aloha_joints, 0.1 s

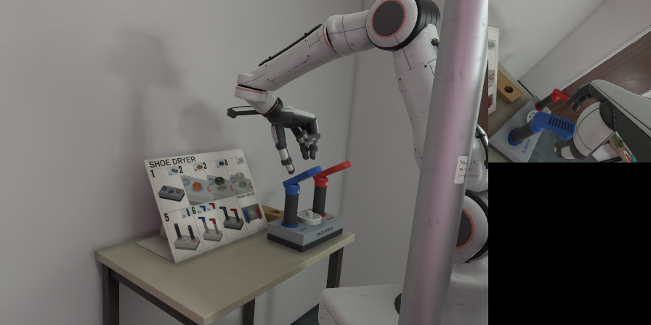R joints -28 19 95 -85 95 64, 631 74 279, -4 -38 -92, 63 -73 27, 90, tips 21 11 177, 34 122 178, 9 122 178, -14 57 94, -30 55 85. Torso joints 466. Camera -451 497 481, 96 -22 -19, -22 -97 6
[-0.488, 0.328, 1.652, -1.481, 1.652, 1.111, 0.66, 0.021, 0.011, 0.177, 0.034, 0.122, 0.178, 0.009, 0.122, 0.178, -0.014, 0.057, 0.094, -0.030, 0.055, 0.085, 0.466]

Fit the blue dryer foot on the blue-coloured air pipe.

[-0.501, 0.203, 1.755, -1.486, 1.688, 1.080, 0.66, 0.021, 0.011, 0.177, 0.034, 0.122, 0.178, 0.008, 0.122, 0.178, -0.014, 0.057, 0.093, -0.030, 0.055, 0.085, 0.465]
